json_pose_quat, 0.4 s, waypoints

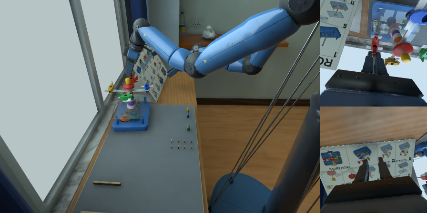R 647 -237 968, 68 33 -66, -44 90 0, 30. L 718 79 1099, 34 15 -93, -39 92 0, 11. Base. Camera 132 819 1502, 41 -73 -55, -88 -47 -4
{"right": {"position": [0.647, -0.237, 0.968], "rotation": [0.403, -0.208, 0.886, 0.094], "gripper": 0.030}, "left": {"position": [0.718, 0.079, 1.099], "rotation": [0.186, -0.193, 0.963, 0.038], "gripper": 0.011}, "base": [0.000, 0.000, 0.000]}

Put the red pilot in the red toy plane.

{"left": {"position": [0.718, 0.079, 1.095], "gripper": 0.026}}
